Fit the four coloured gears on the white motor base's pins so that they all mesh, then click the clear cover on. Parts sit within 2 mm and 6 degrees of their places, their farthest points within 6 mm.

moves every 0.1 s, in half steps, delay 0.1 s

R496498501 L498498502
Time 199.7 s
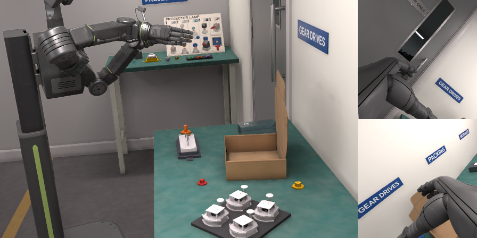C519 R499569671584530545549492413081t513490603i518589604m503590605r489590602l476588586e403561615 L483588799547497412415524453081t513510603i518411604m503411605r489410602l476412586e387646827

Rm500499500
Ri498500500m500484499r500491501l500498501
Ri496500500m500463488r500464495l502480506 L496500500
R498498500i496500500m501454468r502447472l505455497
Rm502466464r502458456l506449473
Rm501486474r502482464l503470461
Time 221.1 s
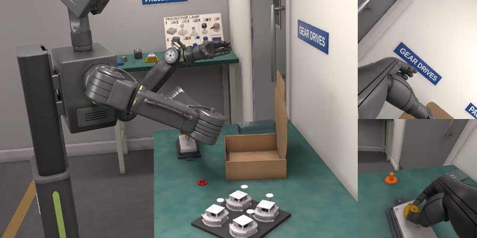C519 R494661682474592529573499568006t513526605i513554606m506537555r492534550l482534545e510622581 L529588693547497412415524454081t513510603i518411604m503411605r489410602l476412586e433646721

R498512498
R498512500
R498512500
R498512500
R498512498
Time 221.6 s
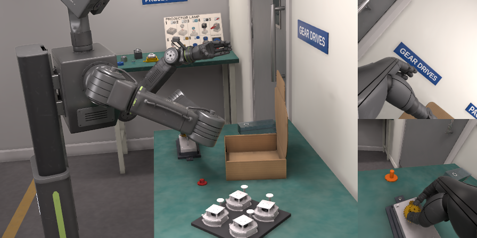C519 R494663683474592529573499568006t513526605i513554606m506537555r492534550l482534545e510623581 L529588693547497412415524454081t513510603i518411604m503411605r489410602l476412586e433646721

R498512498
hold
hold
hold
Rt501505499i501495499 L493494505
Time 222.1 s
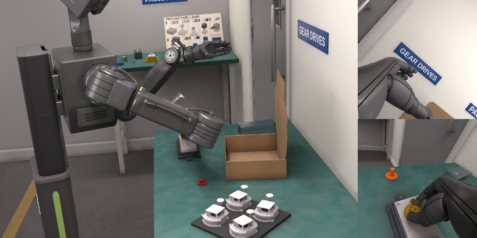C519 R494665682474592529573499568006t513527605i513553606m506537555r492534550l482534545e509624580 L529588693547497412415524454081t513510603i518411604m503411605r489410602l476412586e433646721

Rt500501500i500499500 L489490511
Rt500499500i500501500 L488488515
Rt500499500i500501500 L488488513
Rt500498500i500502500
R500494498t500497500i500502500
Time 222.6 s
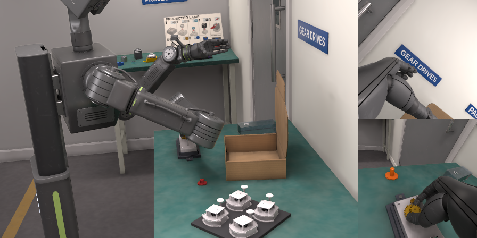C519 R494665682474592529573499568008t513525605i513555606m506537555r492534550l482534545e509624580 L528586695547497412415524454081t513510603i518411604m503411605r489410602l476412586e432645723

R498482498t500494500i500505500m500500502r500500501l500500501
R500464496i500503499m500501503r500499503l500500502
R504440484t500497499m500499505r500499504l500500503
R510424467m500500505r500500504
R522436436
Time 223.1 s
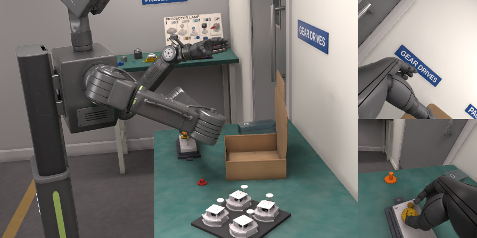C519 R495658681474592529574499568016t513519605i513559605m506536559r492533553l482534547e510622580 L528586696547496412415524454081t513510603i518411604m503411605r489410602l476412586e432645723

R531460411l500500501
R539482394m500500501r500500501
R539498392t500501500l500499502
R531516409498500502500
R522530432
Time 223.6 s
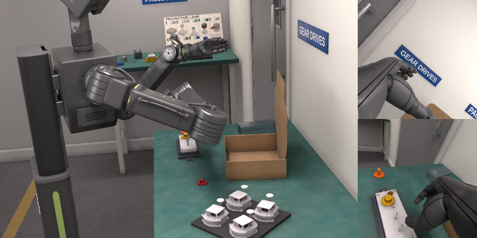C519 R502652662474592530574499568016t513520604i513559605m506536562r492534555l482533549e511614561 L528586695547497412415524454081t513510603i518411604m503411605r489410602l476412586e432645723

R513536457
R507532475
R503520488
hold
hold
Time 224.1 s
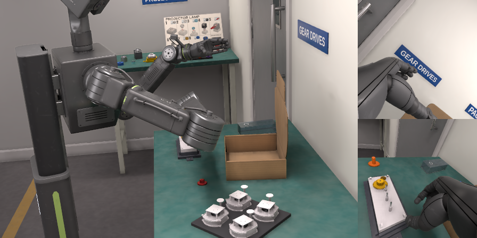C519 R504658654473592529574500568015t513520604i513559605m506536562r492534555l482533550e507614550 L528586695547497412415524454081t513510603i518411604m503411605r489410602l476412586e432645723

hold
hold
hold
L496498500
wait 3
B500500499
B500500492
B500500480
B500500465
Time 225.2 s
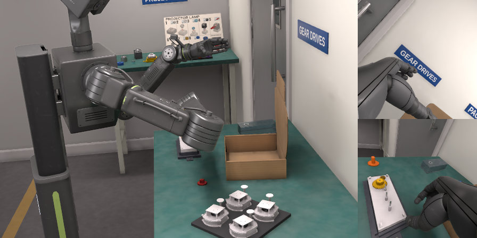C519 R505658654474592529574500567015t513520604i513559605m506536562r492534555l482533550e507614549 L528586695546497411414524454081t513510603i518411604m503411605r489410602l476412586e433645723

B500501451
B500501439
L496498498 B500501431
B500500427
B500500426
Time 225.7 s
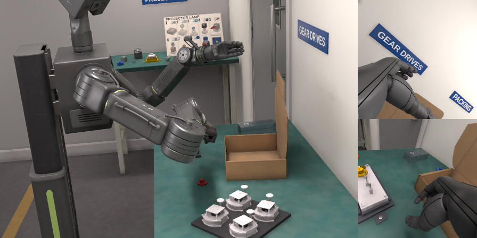C519 R508658635479592533585500552015t513520604i513559605m506536562r492534555l482533550e491614532 L539586671529497404407524471081t513510603i518411604m503411605r489410602l476412586e450645717

B500500427
B500501431
B500501439
L498498502 B500500450
B500500463
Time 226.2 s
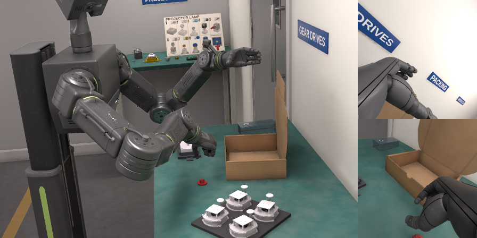C519 R508658609489592538596500529015t513520604i513559605m506536562r492534555l482533550e465614514 L546586636504497400403524496081t513510603i518411604m503411605r489410602l476412586e473645703

B500500477
hold
hold
hold
hold
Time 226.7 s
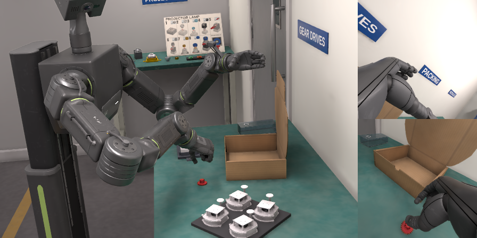C519 R506658601491592538598500521015t513520604i513559605m506536562r492534555l482533550e456614510 L547586625496497400403524503081t513510603i518411604m503411605r489410602l476412586e478645698

hold
R494508487500502500500
R491516473500506500500t500501500i500499500
R487526458500510500500t500506499i500495499m500500499r500500498l501500499
R486530452500510500500t499500500i500501500m500500501r499500500l501500500
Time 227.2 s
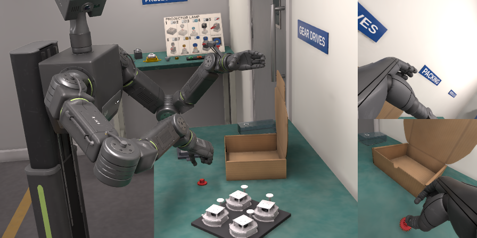C519 R506660599492592538598500519014t513521604i513559605m506536562r492534555l482533550e455614509 L547586626496497400403524503081t513510603i518411604m503411605r489410602l476412586e478645698

R485526456500508500500t500504500i500497500m500500499r500500499l500500499
R488520466500506500500t500498501i500501501m500500501r500500501l500500501
Rt500502500i500497500m499500500l500499500
R497506494t500498500i500501500l500500501
hold
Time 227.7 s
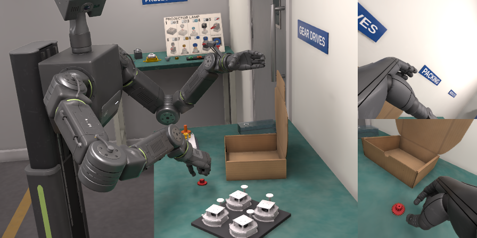C519 R504665591494592539599500514011t513523604i513556605m505536562r492534555l482533550e447615505 L547586625496497400403524503081t513510603i518411604m503411605r489410602l476412586e478645698

R498500500
hold
R498498502
R501504510
R504512521
R506522535
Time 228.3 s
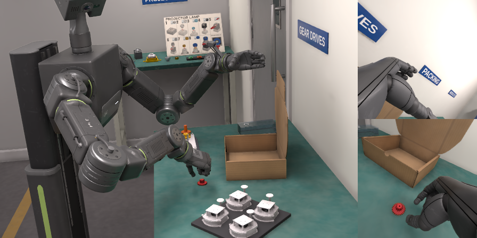C519 R504665592494592539599500514013t513521604i513558605m505536562r492534555l482533550e447615505 L547586625496497400403524503081t513510603i518411604m503411605r489410602l476412586e478645698

R509530543500502498500
R507536539
R505536527
R500528514
R498520504
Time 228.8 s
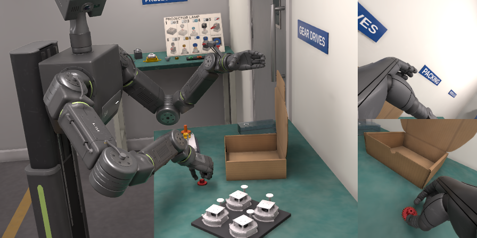C519 R506672599495592539599500514013t513521604i513558605m505536562r492534555l482533550e451622511 L547586626496497400403524503081t513510603i518411604m503411605r489410602l476412586e478645698

R498510502
R498504500
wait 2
Rt500503500i500498500
R498500500t500505500i500496500
hold
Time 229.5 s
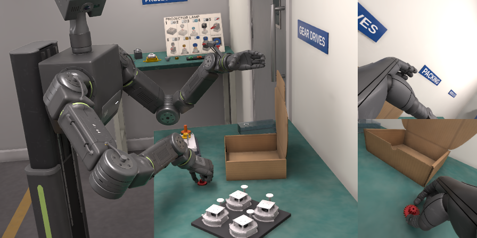C519 R506674599495592539599500514012t513522604i513557605m505536562r492534555l482533550e451623512 L547586625496497400403524503081t513510603i518411604m503411605r489410602l476412586e478645698

Rt500504500i500496500
Rt500504500i500496500
Rt500504500i500496500
Rt500501500i500498500
Rt500505498i500494498m500500499r500500499l500500498
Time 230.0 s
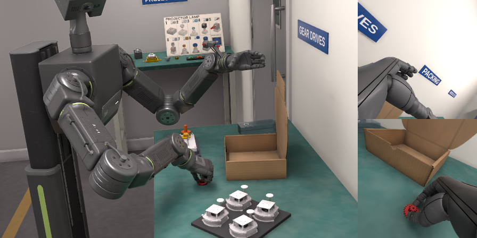C519 R506674599495592539599500514005t513527605i513553606m505536562r492534555l482533550e451623512 L547586625496497400403524503081t513510603i518411604m503411605r489410602l476412586e478645698

Ri501494498m501500497r500500497l501500498
Rt500508498i501492498l501500498
Ri501493498m500500497r500500498l501500498
Rm500500497r500500498l500500498
Rt501507498r500500498l500500498
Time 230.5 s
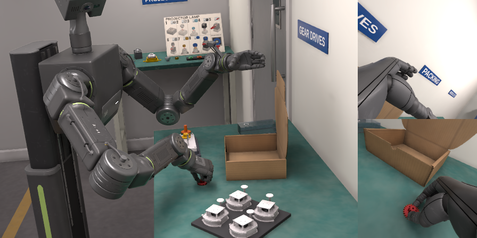C519 R506674599495592539599500514003t512528604i513551605m505536558r492534552l482533547e451623512 L547586625496497400403524503081t513510603i518411604m503411605r489410602l476412586e478645698

Rm500500498r500500498l500500498
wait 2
R500482502 L494510513506498501500
R501464506500498500500m500501499r500501499l500501499 L492526529512496501500
R513442528500494500500 L487546553522494505500
R524428553500490500500 L485564573530492506500
